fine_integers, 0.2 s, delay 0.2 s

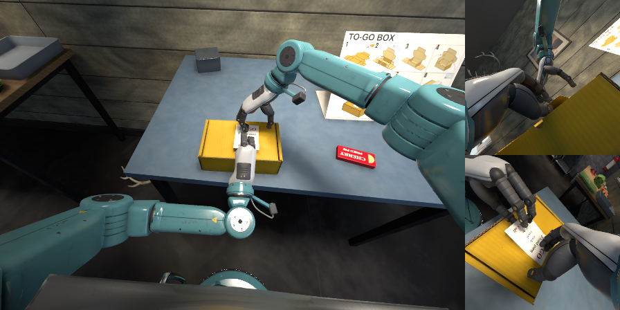R 578 -45 901, 0 -20 -98, -1 98 -20, 56, tips 15 11 124, 21 83 125, 4 82 125. L 495 -13 904, 90 1 -44, -44 -1 -90, 16, tips 15 -31 125, 21 -62 125, 4 -62 125. Base. Head 4 54. Camera 152 5 1324, 59 4 -81, 7 -100 0
57762,-4520,90121,-93,31242,-3081,5622,1487,1148,12445,2138,8349,12514,409,8192,12508,49480,-1346,90379,-15446,15225,-9577,1619,1537,-3051,12458,2128,-6164,12513,394,-6175,12548,0,0,0,701,9422

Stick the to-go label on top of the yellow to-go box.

57769,-4680,89770,-52,31238,-3257,5801,1501,1156,12443,2100,8454,12560,351,8400,12533,47422,-1438,90588,-15450,15251,-9574,1788,1482,-2919,12434,2124,-6121,12523,397,-6166,12551,-2,1,0,718,9423
